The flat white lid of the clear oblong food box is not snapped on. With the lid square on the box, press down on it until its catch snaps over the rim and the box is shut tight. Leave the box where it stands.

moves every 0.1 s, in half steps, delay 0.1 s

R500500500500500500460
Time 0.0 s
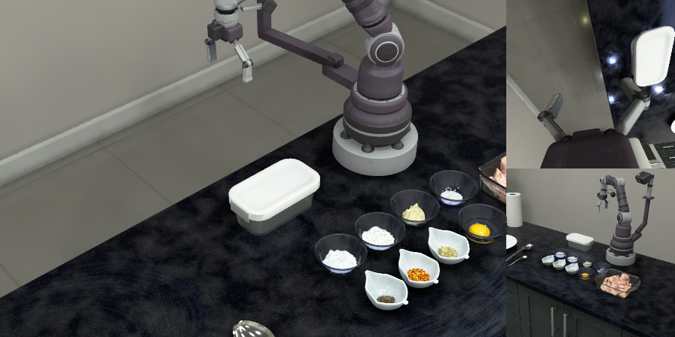C538 R483709588500600500565500424092e531657592

R507504486500500500460
R519512466500500500460
R530520442500500500460
R540528420500500500460
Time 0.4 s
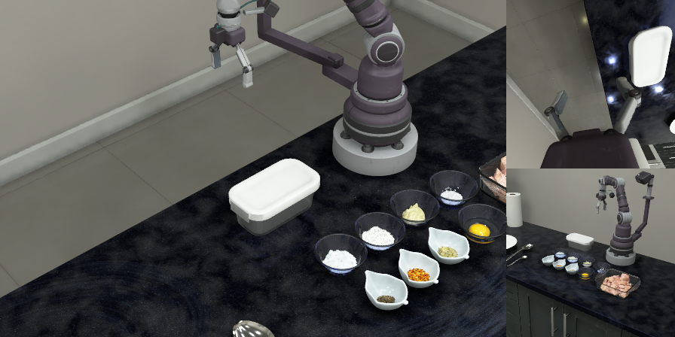C538 R485710585500600500565500424076e531657591

R547534409500500500460
R549538405500500500460
R549540405499500498460
R549542405499500498460
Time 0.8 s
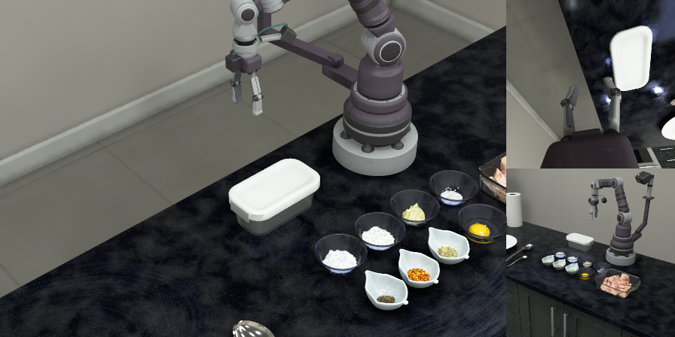C538 R492716569500600501565501424040e535655587

R550546407499500498465
R548552408
R541554421
R533550436
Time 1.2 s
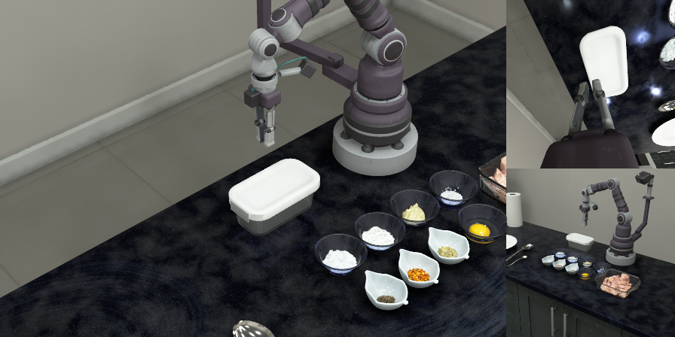C538 R501724553500600501565500424004e534657582

R521536459
R511520478
hold
hold
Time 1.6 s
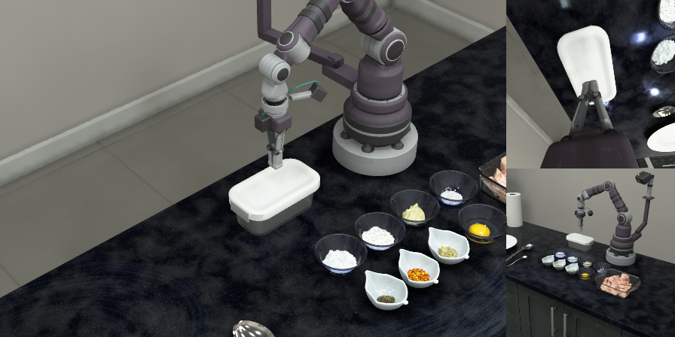C538 R504730547500600500565500424000e532660577

hold
R500504500
R499524498
R500546497
R500556497
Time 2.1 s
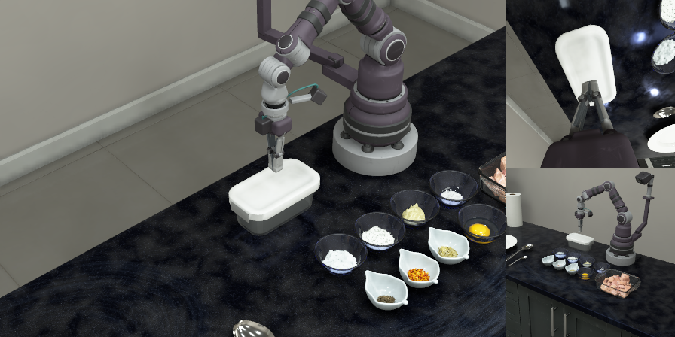C538 R504732546500600500565500424000e532660577

R502554499
R500542500
R500532500
R500524500
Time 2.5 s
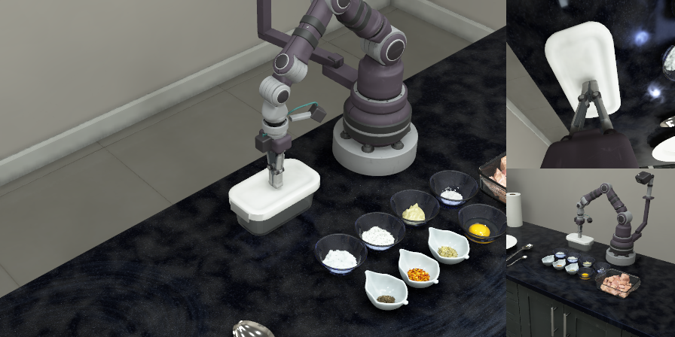C538 R504741546501600500565500424000e528664575

R500520500
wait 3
R500492500
R500466500500500500540
R501428502500500500540
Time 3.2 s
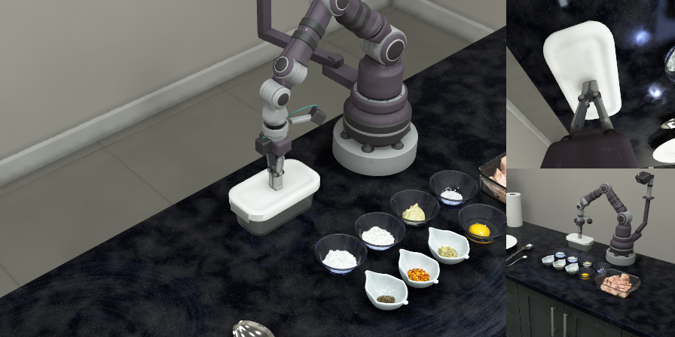C538 R504742546500600500565500424000e528664574

R504402505500500500540
R510392509500500500540
R516394513500500500540
R518410516500500500540
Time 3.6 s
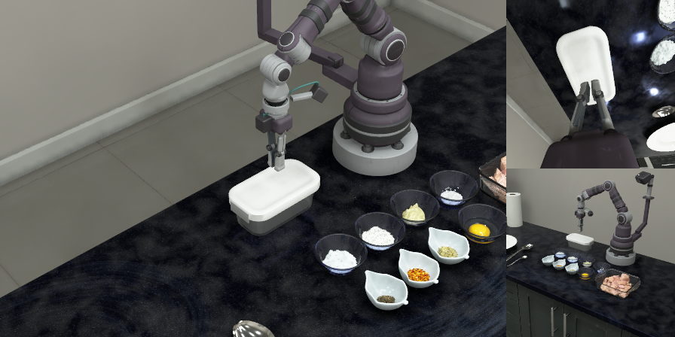C538 R505728547500600500565500424009e533659578

R517432517500500500540
R513458513500500500540
R505480506500500500540
R501494502500500500540
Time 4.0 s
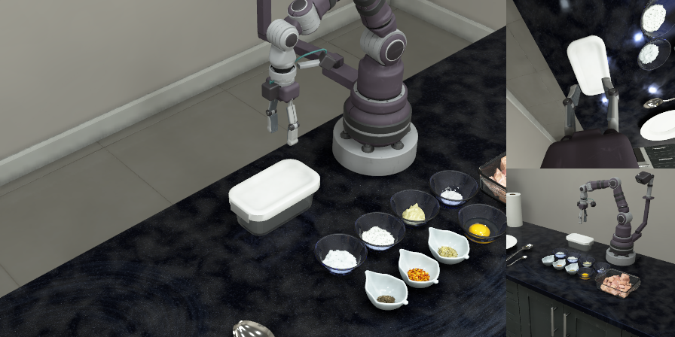C538 R508715549500600500565500424044e539655583

R500500500502500499540
hold
hold
hold
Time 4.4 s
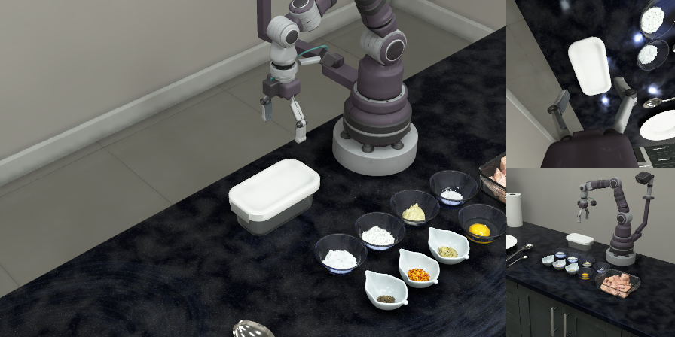C538 R508714549500600500565500424079e540655583

hold
hold
hold
hold
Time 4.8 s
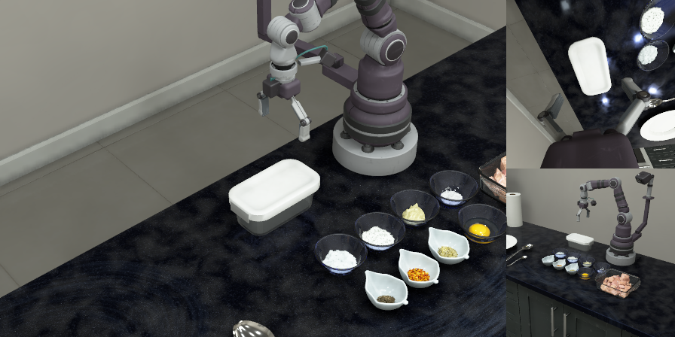C538 R508714549500600500565500424092e540655582

hold
hold
hold
hold
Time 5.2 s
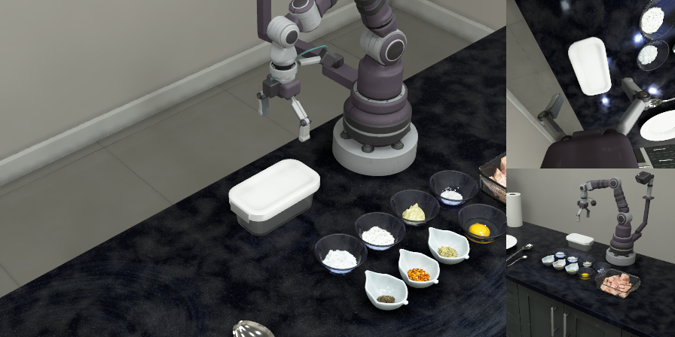C538 R508714549500600500565500424092e540655582

hold
hold
hold
hold
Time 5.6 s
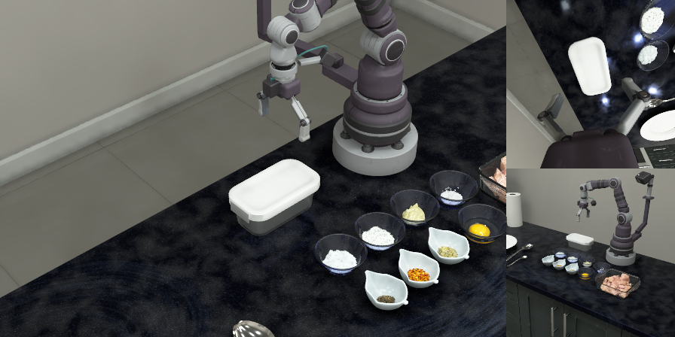C538 R508714549500600500565500424092e540655582

done
